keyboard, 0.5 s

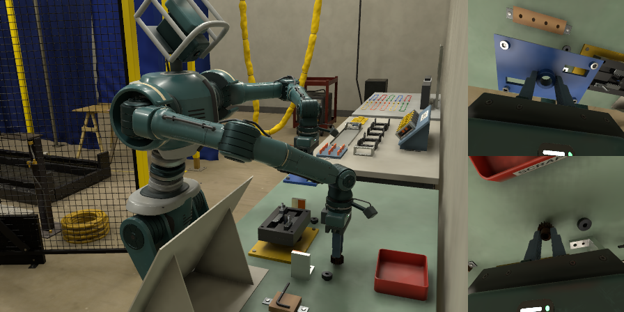R 264 570 1042, 0 100 0, -43 0 -91, 19. L 237 449 1385, 0 100 0, -43 0 -90, 36. Base. Camera 1434, -1 27 96, 100 3 0

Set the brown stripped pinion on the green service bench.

R> f10 x19 L> x36
